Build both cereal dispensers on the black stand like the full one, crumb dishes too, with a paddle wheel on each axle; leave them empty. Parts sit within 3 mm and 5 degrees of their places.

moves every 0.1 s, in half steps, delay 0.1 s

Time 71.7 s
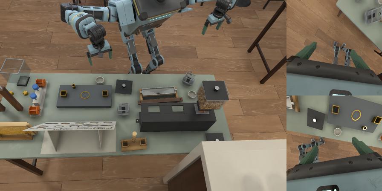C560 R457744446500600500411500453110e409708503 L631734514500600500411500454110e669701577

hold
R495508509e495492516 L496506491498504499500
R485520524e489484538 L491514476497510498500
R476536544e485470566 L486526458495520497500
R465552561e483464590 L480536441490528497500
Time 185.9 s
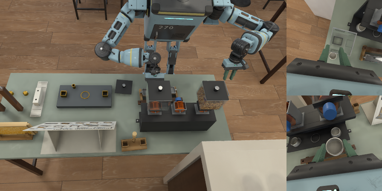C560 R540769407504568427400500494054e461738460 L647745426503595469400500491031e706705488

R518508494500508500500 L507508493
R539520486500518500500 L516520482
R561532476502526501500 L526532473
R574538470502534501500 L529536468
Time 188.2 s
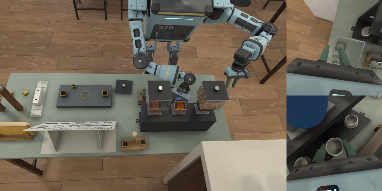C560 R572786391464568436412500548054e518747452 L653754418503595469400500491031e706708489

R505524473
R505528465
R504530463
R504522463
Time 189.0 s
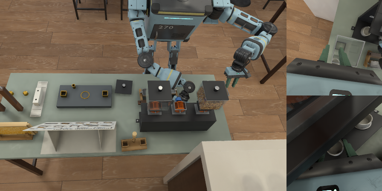C560 R574794380466565432412503547054e525746453 L653754419503595469400500491031e706708489

R495510490
R496510491
R499512495
hold
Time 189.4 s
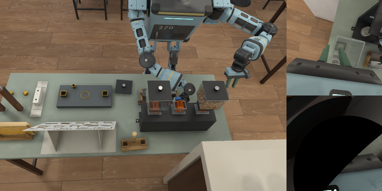C560 R573795379464568436413500549054e528745453 L653754418503595469400500491031e706708489

hold
hold
hold
L494514499
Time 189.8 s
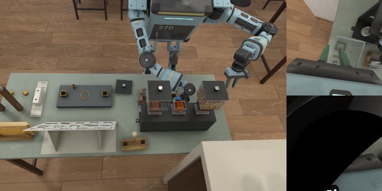C560 R573795379464568436413500549054e528745453 L653754418503595469400500491031e706708489

L489530498
L492538498
L496540500
L497538501
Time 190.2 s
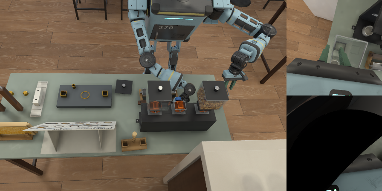C560 R573795379464568436413500549054e528745453 L651762418503595469400500491031e705711488

L498538499
L501534498
L500528500
L500514500
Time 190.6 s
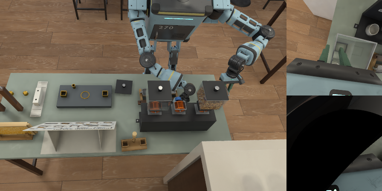C560 R573795379464568436413500549054e528745453 L651769418503595469400500491031e705714488

hold
hold
R497504501500500500516 L500500500500500500469
hold
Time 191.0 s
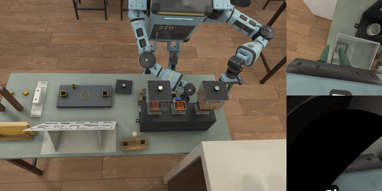C560 R573796379464568436413500549061e528745453 L651770418503595469400500491023e705714488

hold
hold
R502498504
R508492517e495496497
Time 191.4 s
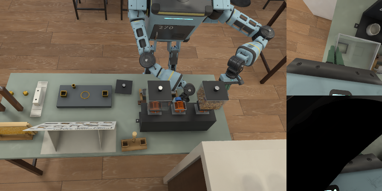C560 R573796379464568436413500549070e527745453 L651770418502595469400500491003e705714489

R515484530 L500498500
R519476538 L497480501
R522472544503498499500 L491454499
R518468544504490498500 L468430499500502500500e491476476
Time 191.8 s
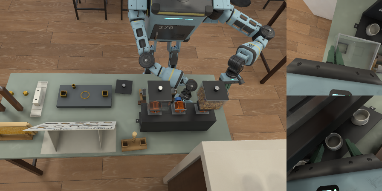C560 R578791387465568436412500548070e526746453 L650765418503595469400500491003e705712488

R506470541507482497500 L444418499e481474458
R479474539509474496500 L426418499502502501500e470478442
R454480537509468496500 L418426499502504501500e461480434
R431484540511468497500 L414432499502504501500e455480432
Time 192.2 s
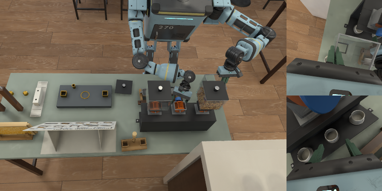C560 R574785396479573435405500531070e510748452 L636748419503595470400501493003e698707476

R417484541513468498500 L408434500501504503500e447478433
R411490539513470498500 L407438502502504501500e441476431
R409496538513472498493 L409442503e435472434
R406498539513474498500 L408442500502502501500e433456441
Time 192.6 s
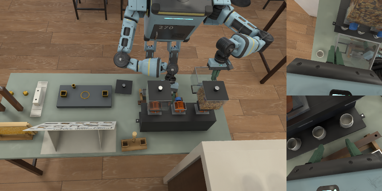C560 R555783406495579439400500508069e482748456 L616735420502596472400501496003e685702461

R406496539513476498493 L408438498501504503500e432436449
R407502542513476501493 L411442493e433428459
R409500541512476503500 L413438485e426432464
R408502543513476501493 L420436470e419446467
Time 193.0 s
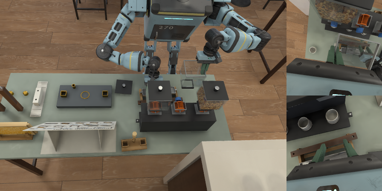C560 R535783415506584447401500489056e457741466 L596721418501596472400500497003e668687451

R408504543513478501500 L430440453e423446476
R407504544514478504497 L448448431497498501500e429444485
R406506546514476504500 L466456414e437464488
R406508546514478504500 L485474402496498500500e445488487
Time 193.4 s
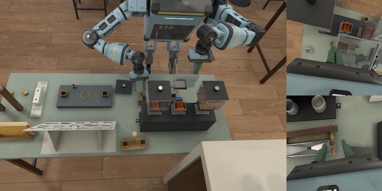C560 R514784426513590458404500471046e437728481 L584710404502596472400501496003e652677447

R410506544511480505500 L501490398495498501500e453498488
R420510543511480505500 L509506409e464508490
R432512538510484503500 L512514430497500501500e473508491
R446510530508488502500 L511516448
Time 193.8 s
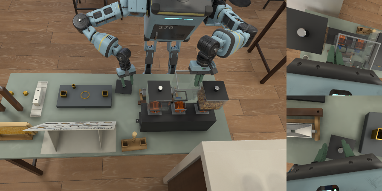C560 R496786435516593467409500458046e426715497 L584710385502595470400500495003e642677445

R465508523505492503500 L508510463
R481504512503496502500 L506506478
R495502504502498501500 L503506490
L502502497
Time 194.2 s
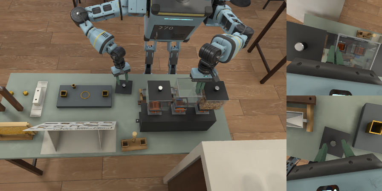C560 R491787438516594470411501454046e425712501 L585712379502595470400500495003e640678445

hold
hold
L499504502499500502500
L497508501
L497512501
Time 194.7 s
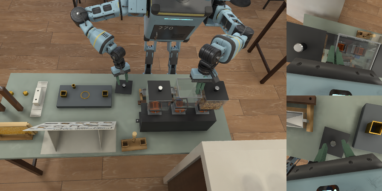C560 R491787438516594470411500454046e425712501 L584713379501595469400500495003e640679445

L499514502
L500514500
L500512500
L500512500
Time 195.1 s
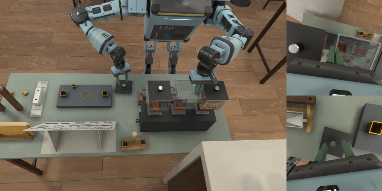C560 R492787438516594470411500454046e425712501 L584716379501595469400500495003e641681444

L500512500
L500514500
L502514501
L502508501
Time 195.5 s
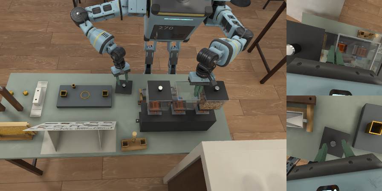C560 R491787438516594470411500454046e425712501 L584719379501595469400500495003e642683444

hold
hold
R504516500
R510534499
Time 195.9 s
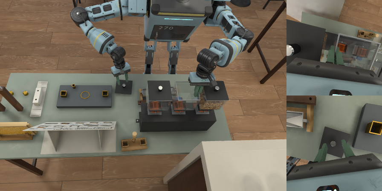C560 R492788438516594470411500454046e425713500 L585719379501595469400499495003e642683444

R510542499
R507542500498500499500
R504538500
R500530500
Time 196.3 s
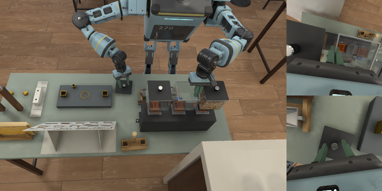C560 R494798438516594470411500454046e426718498 L585719379501595469400499495003e642683444

R500516500
hold
hold
hold
R500500500500500500460 L498502499500500500514
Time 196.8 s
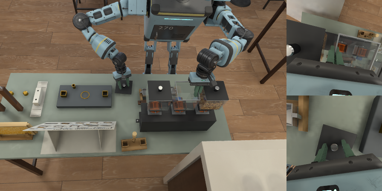C560 R494800438516594470411500454046e427719498 L585719379501595469400499495003e642683444

R500500500500500500460
R500500500500500500460
R500500500500500500469
hold
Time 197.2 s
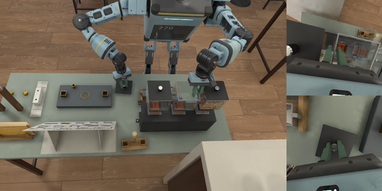C560 R494800438516594470411500454021e427719498 L584720379501595469400499495017e642683444

hold
R501488498 L502490501
R502468497 L500474500
R509442489502498501500e500478493 L500460500
R521418480 L499450502
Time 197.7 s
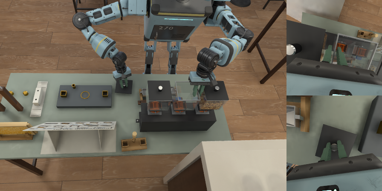C560 R494795438516594470411500454021e426716497 L584716379501595469400499495017e641680444

R530408474502496501500 L510442503
R537410471502496501500 L530440504
R543406468502496501500 L554436507
R548408471 L573446511
